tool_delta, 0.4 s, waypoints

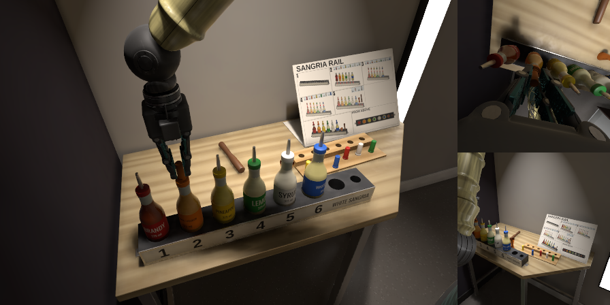R -130 361 434, 0 100 0, 96 0 27, 17. Camera 623, -4 61 79, 100 6 0

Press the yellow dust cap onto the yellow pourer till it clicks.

R500501477500500500519
